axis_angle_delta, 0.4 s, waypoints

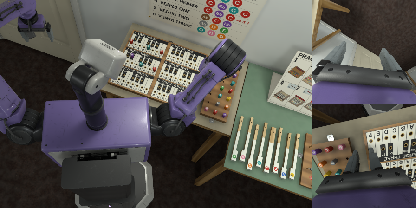R 292 -436 79, -19 10 -98, 41 91 1, 29. L 521 271 254, 0 0 -100, 0 100 0, 94. Base. Camera -269 -92 1290, 40 -11 -91, -8 -99 8

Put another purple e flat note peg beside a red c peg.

right position: -8.6 -13.3 -0.7; rotation: -0.94 0.32 0.11 0.6
left position: 0.0 0.0 0.0; rotation: 0.74 -0.67 0.02 0.1
base: 0.0 0.0 0.0
